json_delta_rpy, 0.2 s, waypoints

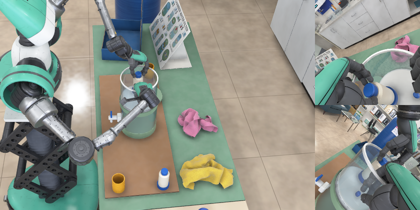R 450 -73 281, -1 28 -96, -15 95 28, 0, tips 14 40 123, 23 54 124, 4 50 125, -12 51 121, -27 62 109. L 460 47 325, 0 1 -100, -91 -43 0, 29, tips 15 -22 125, 24 -66 126, 7 -67 125, -10 -40 66, -21 -39 60. Base. Camera 347 -1291 1536, 11 68 -72, 99 -10 5

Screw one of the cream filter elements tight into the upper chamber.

{"right": {"position": {"x": -0.4, "y": 0.1, "z": 0.6}, "rotation": {"roll": 0.5, "pitch": -0.2, "yaw": 0.2}, "thumb": {"thumb_x": -0.4, "thumb_y": 33.0, "thumb_z": -18.0}, "index": {"index_x": -3.0, "index_y": -18.0, "index_z": -9.0}, "middle": {"middle_x": 1.0, "middle_y": -10.0, "middle_z": -6.0}, "ring": {"ring_x": 0.7, "ring_y": -6.0, "ring_z": -3.0}, "little": {"little_x": 0.1, "little_y": -0.1, "little_z": 0.0}}, "left": {"position": {"x": -1.7, "y": -1.2, "z": -0.3}, "rotation": {"roll": 0.0, "pitch": 0.0, "yaw": -5.0}, "grip": 0.27, "thumb": {"thumb_x": -0.3, "thumb_y": -1.0, "thumb_z": -0.1}, "index": {"index_x": 0.0, "index_y": 2.0, "index_z": 0.0}, "middle": {"middle_x": 0.0, "middle_y": 2.4, "middle_z": 0.0}, "ring": {"ring_x": -0.1, "ring_y": 0.1, "ring_z": -0.1}, "little": {"little_x": 0.8, "little_y": -0.4, "little_z": -0.7}}, "base": {"forward": 0.1, "left": 0.1, "turn_left": 0.0}}
